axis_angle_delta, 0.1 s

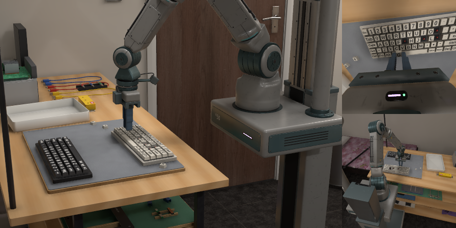R 482 -91 76, 1 -1 -100, 1 100 -1, 15. Base. Camera 988 1479 646, -37 -88 -31, -92 39 0

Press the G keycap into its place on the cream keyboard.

position: -2.2 1.8 -1.0; rotation: 0.08 0.31 0.95 1.6; gripper: 0.0
base: 0.0 0.0 0.0
